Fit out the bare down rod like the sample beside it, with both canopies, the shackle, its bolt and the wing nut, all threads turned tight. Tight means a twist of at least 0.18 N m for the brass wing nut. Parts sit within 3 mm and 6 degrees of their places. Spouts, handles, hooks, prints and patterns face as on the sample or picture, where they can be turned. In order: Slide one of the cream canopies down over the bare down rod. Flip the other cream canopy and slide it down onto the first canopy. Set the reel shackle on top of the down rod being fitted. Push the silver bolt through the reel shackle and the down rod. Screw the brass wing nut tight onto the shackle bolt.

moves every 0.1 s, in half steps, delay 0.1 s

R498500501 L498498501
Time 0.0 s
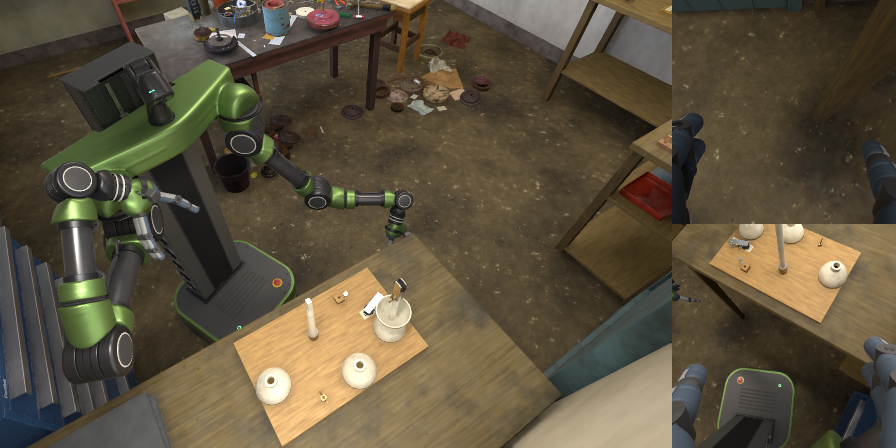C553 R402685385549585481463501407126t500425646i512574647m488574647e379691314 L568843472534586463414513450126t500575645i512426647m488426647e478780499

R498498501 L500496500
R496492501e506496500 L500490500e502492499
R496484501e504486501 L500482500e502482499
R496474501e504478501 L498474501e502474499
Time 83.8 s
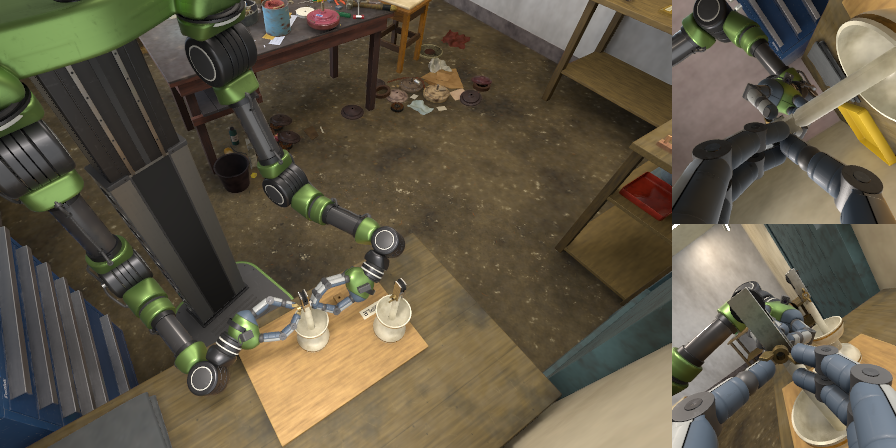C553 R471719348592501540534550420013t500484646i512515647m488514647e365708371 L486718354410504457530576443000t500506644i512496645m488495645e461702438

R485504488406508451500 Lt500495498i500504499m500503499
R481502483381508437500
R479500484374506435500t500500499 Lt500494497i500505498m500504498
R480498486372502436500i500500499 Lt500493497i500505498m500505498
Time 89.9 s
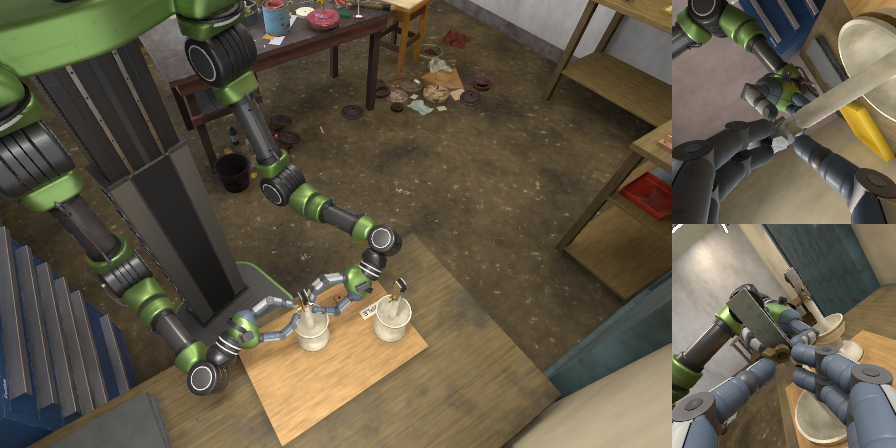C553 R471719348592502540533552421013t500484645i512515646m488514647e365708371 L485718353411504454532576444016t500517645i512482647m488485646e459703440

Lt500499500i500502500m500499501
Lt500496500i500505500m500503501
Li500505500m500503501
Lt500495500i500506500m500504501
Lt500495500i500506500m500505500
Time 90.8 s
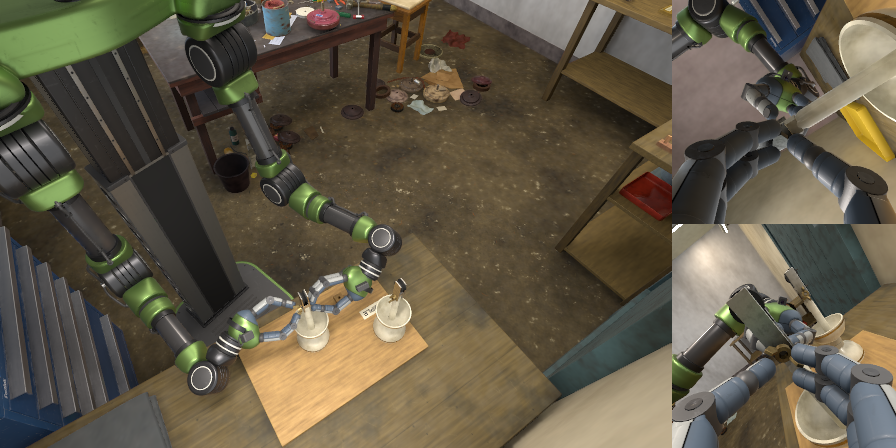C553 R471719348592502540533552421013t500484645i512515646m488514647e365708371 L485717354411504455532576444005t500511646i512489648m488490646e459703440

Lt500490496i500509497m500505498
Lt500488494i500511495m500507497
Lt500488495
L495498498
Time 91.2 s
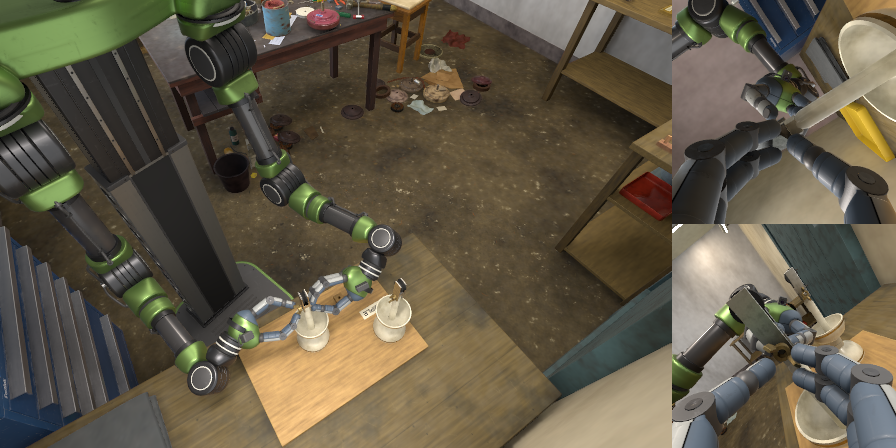C553 R471719348592502540533552421013t500484645i512515646m488514647e365708371 L485718354411504455532576444003t500511645i512489648m488492646e459703440

hold
hold
R497500497458504477500
R493500492415506454500 L495496498
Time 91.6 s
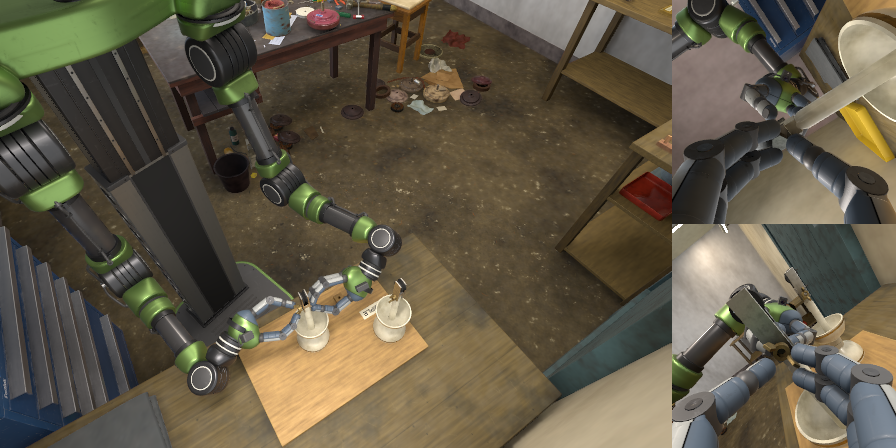C553 R471719348592502540533552421013t500484645i512515646m488514647e365708371 L485718353411504455532576444003t500511645i512489647m488492645e459703440

R487500488385508440500
R482500485376508434500
R481500483374504435500
R484498485372502436500
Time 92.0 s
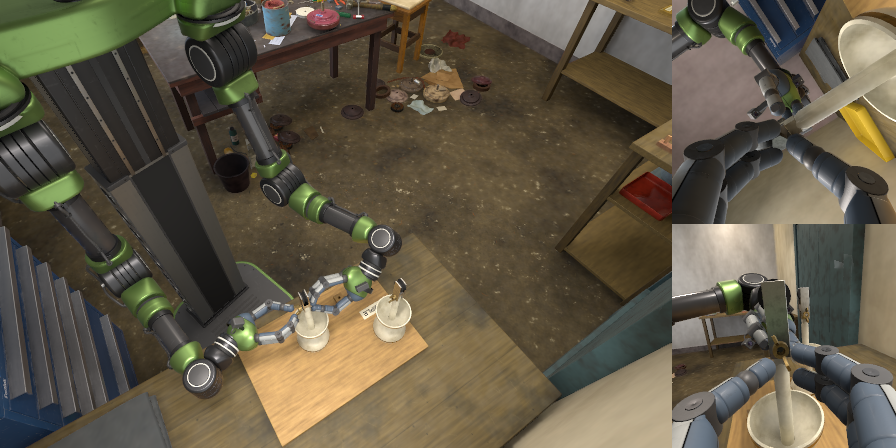C553 R469719346593494536535487407013t500484645i512515646m488514647e364709371 L485718353411504455532576444003t500511645i512489647m488492645e459703440

R490494489371500438500
R494494494369500439500
R497492497368502441500
R497490499368504441500
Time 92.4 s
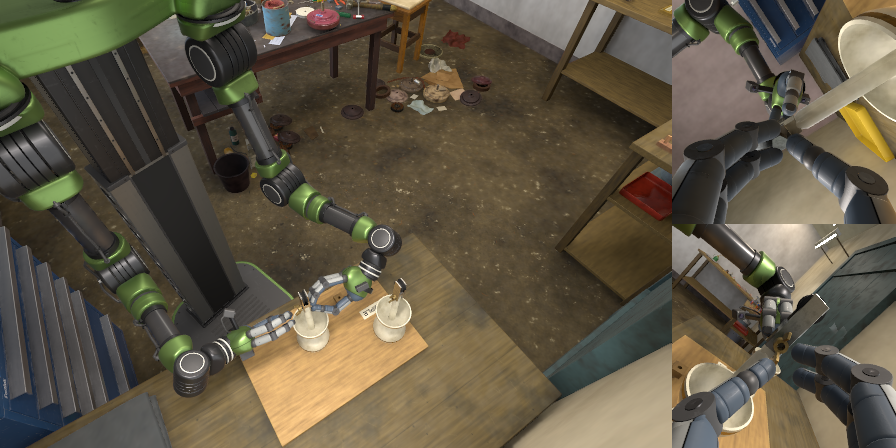C553 R468718343589488544510411456013t500484645i512515646m488514647e360709375 L485718353411504455532576444003t500511645i512489647m488492645e459703440

R496490501369506443500
R495490504369508443500
R495492504369510439500
R493492505375510437500
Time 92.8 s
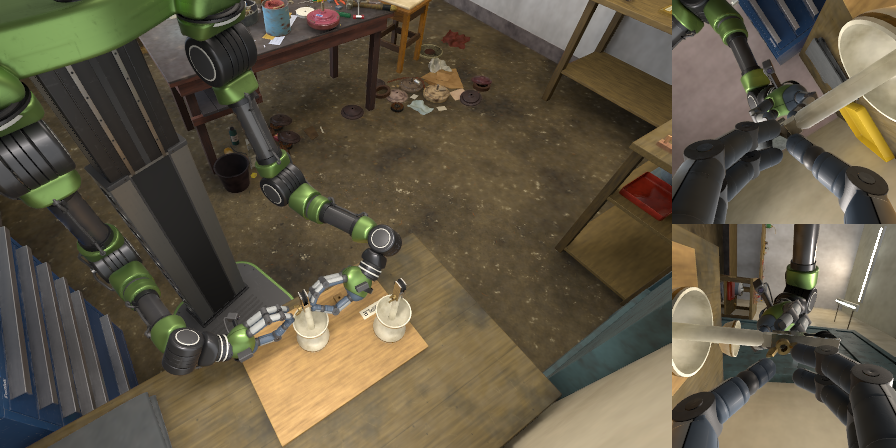C553 R468717343587493548479405525013t500484645i512515646m488514647e354708382 L485718353411504455532576444003t500511645i512489647m488492645e459703440

R496494506392508443500
R496498506413508453500
R498500505426506459500
R504500505442506468500
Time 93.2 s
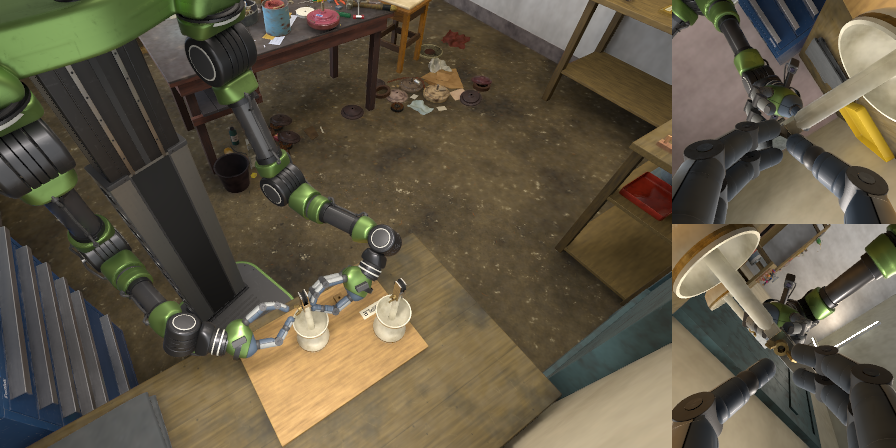C553 R467716345587495549455455577013t500484645i512515646m488514647e346707388 L485718353411504455532576444003t500511645i512489647m488492645e459703440

R519500510463504481500
R526498514494502496500
R521498511526498512500
R511500507547498525500
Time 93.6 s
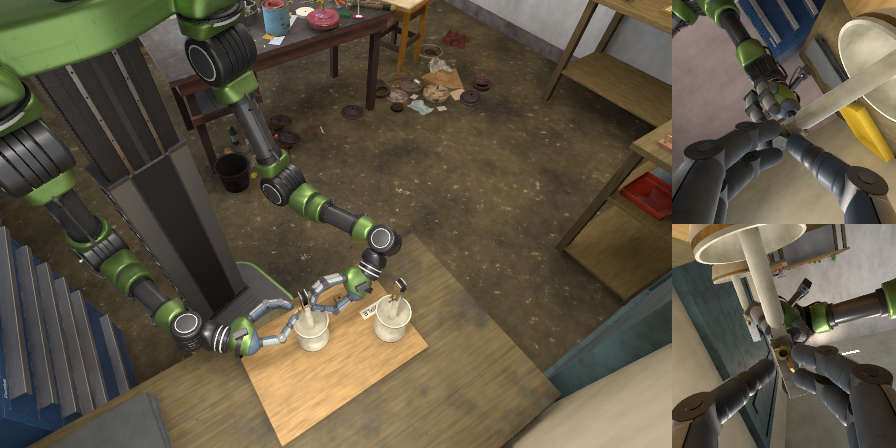C553 R470716346588495548452482586013t500484645i512515646m488514647e345707387 L485718353411504455532576444003t500511645i512489647m488492645e459703440

R505500502558498532500
R504502499572496540500
R502502495595496551500
R502506493613494559500
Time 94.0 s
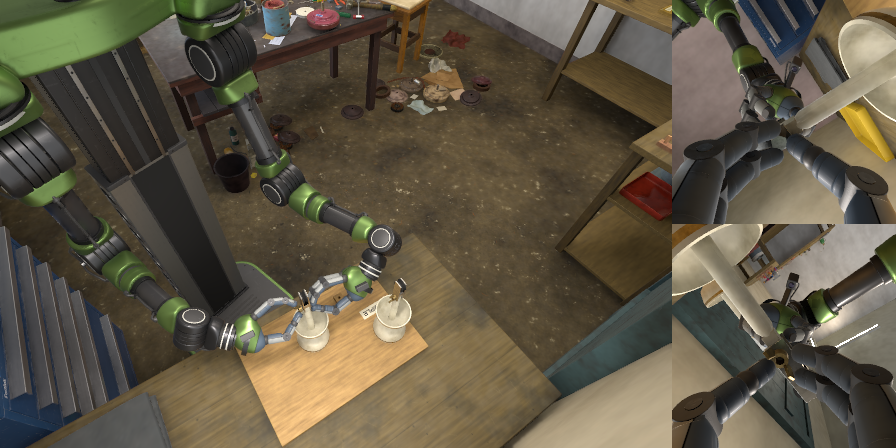C553 R472716347587495548457447573013t500484645i512515646m488515647e347707386 L485718353411504455532576444003t500511645i512489647m488493645e459703440

R501506491625492563500
R499508496629492564500
R497508499631492563500m500497499
R496506501631492561500m500496499
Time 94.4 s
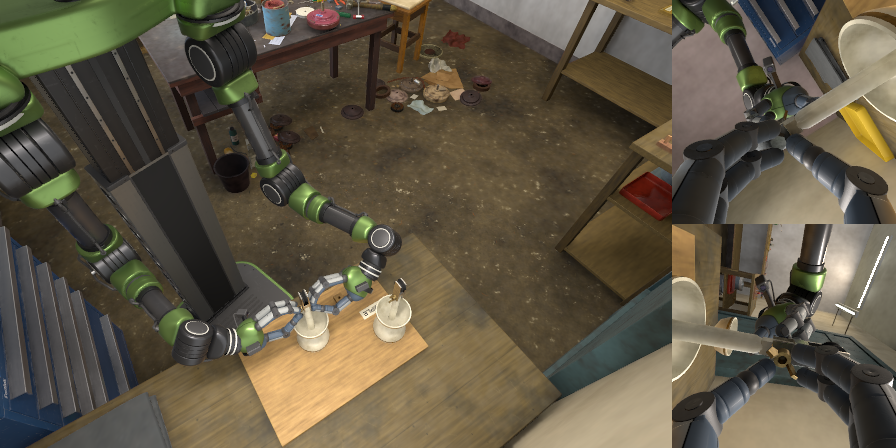C553 R473717346588492547484402514014t500484645i512515646m488517647e356708379 L485718353411504454532577444002t500510645i512488647m488493645e459703440

R495506504630494559500
R496504506628496560500m500495498
R494504506629496562500m500495498
R492502507629496564500m500495498
